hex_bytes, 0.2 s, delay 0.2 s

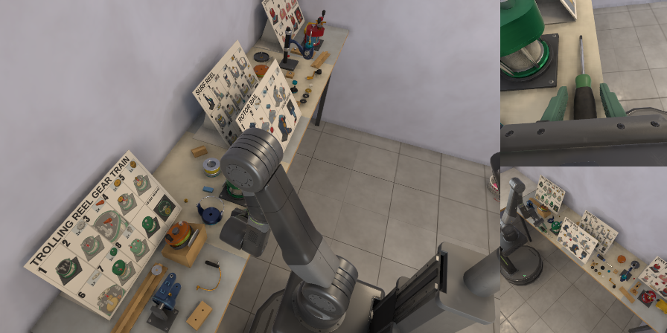R 23 995 599, 29 67 69, 92 0 -39, 48. Base. Camera 1822, 0 77 64, 100 0 0

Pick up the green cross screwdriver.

7EE804814800800800913800800800
